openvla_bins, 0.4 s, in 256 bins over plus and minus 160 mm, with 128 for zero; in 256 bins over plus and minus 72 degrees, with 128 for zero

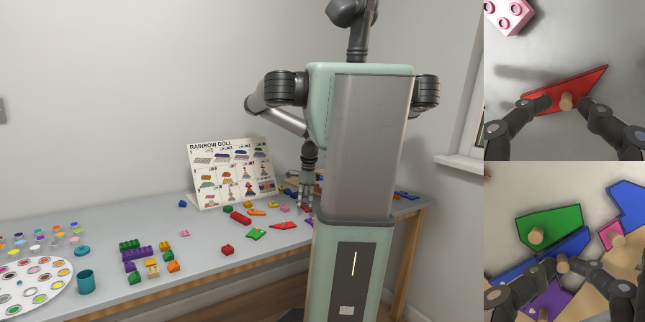R 524 88 1656, -5 93 36, -26 -36 90, 8, tips 0 -15 144, 23 86 142, 0 10 147, -23 83 143. L 284 180 1376, -4 97 23, 21 -22 95, 24, tips 0 22 145, 23 -102 129, 0 -20 147, -23 -102 130. Base. Camera 608, 3 -95 -30

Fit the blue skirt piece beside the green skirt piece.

128 133 127 128 129 128 0 128 128 128 128 128 128 128 128 128 128 128 128 128 131 129 128 128 128 49 128 128 128 128 128 128 128 128 128 128 128 128 128 128 128
